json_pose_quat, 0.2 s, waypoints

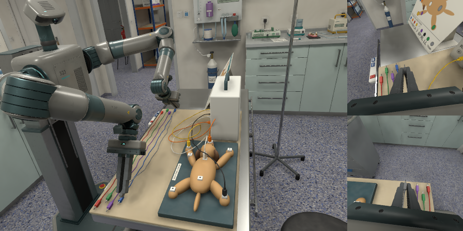R 516 -368 87, 1 -60 -80, -100 5 -6, 12. L 515 333 80, 10 70 -71, 99 -14 0, 11. Base. Camera 899 -871 641, -29 85 -44, 96 27 -10
{"right": {"position": [0.516, -0.368, 0.087], "rotation": [0.211, 0.647, -0.693, 0.238], "gripper": 0.012}, "left": {"position": [0.515, 0.333, 0.080], "rotation": [0.250, -0.698, -0.607, -0.287], "gripper": 0.011}, "base": [0.000, 0.000, 0.000]}

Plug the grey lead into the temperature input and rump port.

{"right": {"position": [0.521, -0.362, 0.142], "rotation": [0.140, 0.626, -0.743, 0.192], "gripper": 0.000}, "left": {"position": [0.525, 0.315, 0.122], "rotation": [0.223, -0.750, -0.541, -0.310], "gripper": 0.000}}
